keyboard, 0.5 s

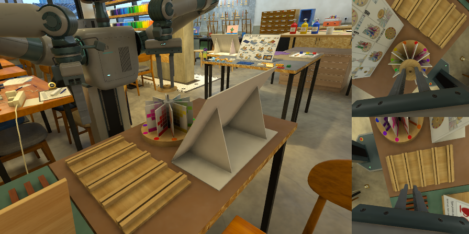R -281 242 536, 0 100 0, 45 0 -89, 18. L -48 219 771, 0 100 1, -100 0 0, 30. Base. Camera 431, -2 43 90, 100 6 0

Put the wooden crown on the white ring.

L> f9 s1 x30
